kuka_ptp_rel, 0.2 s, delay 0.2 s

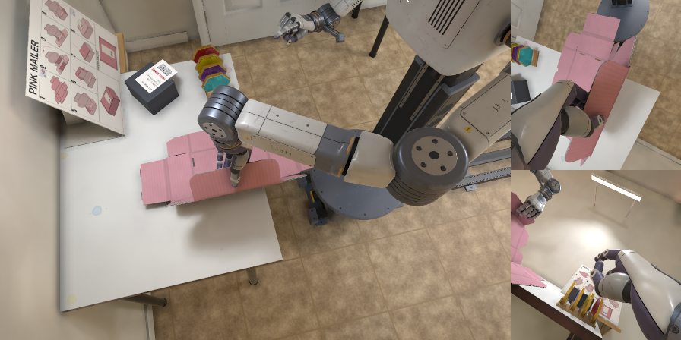R joints -53 19 10 98 9 59 13, 266 -345 895, 92 10 -37, 37 4 93, 0, tips 32 78 94, 29 110 121, 6 40 64, -10 38 58, -22 37 55. L joints 86 12 -90 65 88 -87 -85, 630 65 1048, 44 39 -80, 59 54 59, 0, tips 18 -45 123, 21 -59 126, 4 -52 124, -11 -46 116, -28 -59 109. Torso joints 806. Camera 717 344 1761, -18 -36 -92, -87 49 -2

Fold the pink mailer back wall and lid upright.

L: PTP_REL {A1 -1.07, A2 0.52, A3 -0.24, A4 -0.39, A5 -0.67, A6 0.95, A7 -0.82}
